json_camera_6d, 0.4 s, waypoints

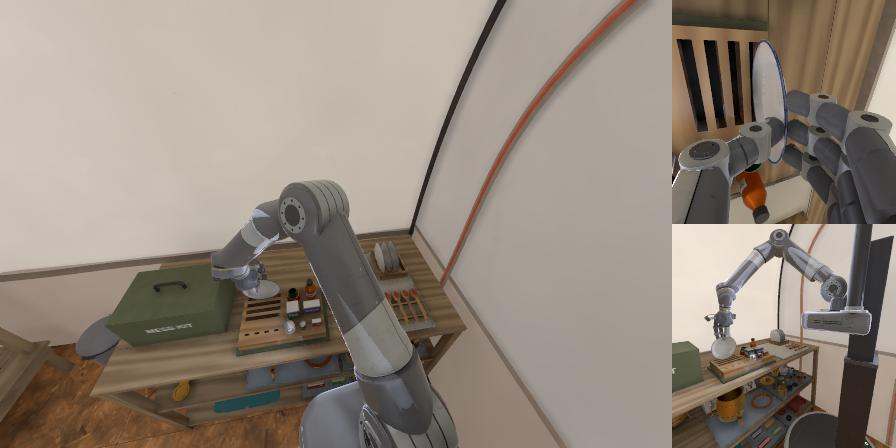R -321 227 902, -3 41 91, -16 -90 40, 0, tips 0 -11 175, 30 9 177, 0 11 178, -30 9 177. Base. Camera 959, 0 -77 -64
{"arm": {"position": [-0.321, 0.227, 0.902], "rotation": [-0.987, 0.129, -0.095, -0.157, -0.902, 0.403], "gripper": 0.000, "thumb": [0.000, -0.011, 0.175], "index": [0.030, 0.009, 0.177], "middle": [0.000, 0.011, 0.178], "ring": [-0.030, 0.009, 0.177]}, "base": [0.000, 0.000, 0.000]}

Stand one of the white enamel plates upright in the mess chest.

{"arm": {"position": [-0.322, 0.246, 0.922], "rotation": [-0.987, 0.129, -0.095, -0.157, -0.902, 0.402], "gripper": 0.000, "thumb": [0.000, 0.005, 0.167], "index": [0.030, 0.002, 0.174], "middle": [0.000, 0.000, 0.173], "ring": [-0.030, 0.002, 0.174]}, "base": [0.000, 0.000, 0.000]}
